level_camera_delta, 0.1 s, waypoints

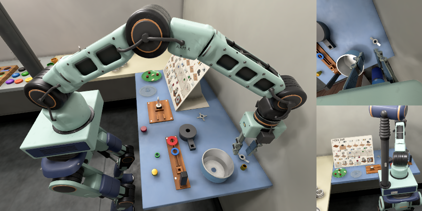R 293 531 283, -1 100 0, 100 1 -9, 38. Base. Camera 1435, -4 70 71, 100 5 0

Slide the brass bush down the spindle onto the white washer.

R521523480499502499500 B501499500
